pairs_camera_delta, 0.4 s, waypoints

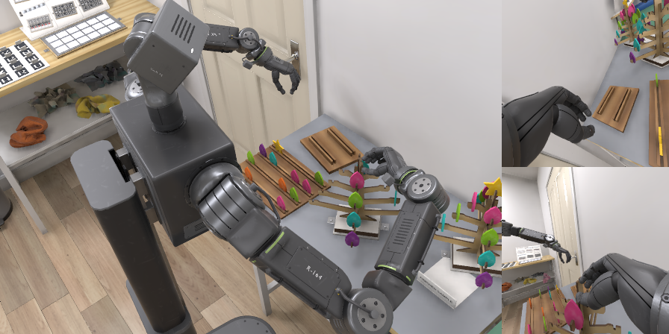R 276 -5 1242, -61 15 77, 26 -88 38, 14, tips 11 28 104, 17 55 105, 4 55 105, -10 61 102, -23 63 92. L 113 -238 1626, 21 82 53, -97 9 23, 14, tips 10 -28 104, 18 -55 105, 3 -54 105, -10 -61 102, -23 -63 92. Base. Camera 1139, -13 -72 -69

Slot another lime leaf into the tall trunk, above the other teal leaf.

R: position x=-60 y=-92 z=+51 rotation rx=-17.4 ry=+16.7 rz=+13.4 thumb thumb_x=+0 thumb_y=+0 thumb_z=+0 index index_x=+1 index_y=+1 index_z=+1 middle middle_x=+0 middle_y=+0 middle_z=+0 little little_x=+0 little_y=+0 little_z=+0 | L: position x=+0 y=+0 z=+1 rotation rx=-0.1 ry=+0.1 rz=+0.0 thumb thumb_x=+0 thumb_y=+0 thumb_z=+0 ring ring_x=+0 ring_y=-1 ring_z=+0 little little_x=+0 little_y=+0 little_z=+0 | base forward=+0 left=+0 turn_left=+0.0
